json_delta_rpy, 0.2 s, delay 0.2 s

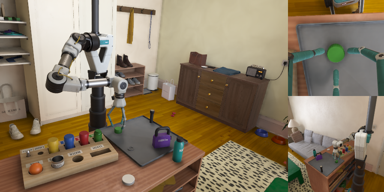R 401 -161 54, 0 0 -100, 68 73 0, 66, tips 0 -39 199, 34 20 200, -34 20 199. Base. Camera 1262 -1061 738, -56 75 -35, 78 62 8

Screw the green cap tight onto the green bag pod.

{"arm": {"position": {"x": -1.2, "y": -0.3, "z": -7.2}, "grip": 0.37}}
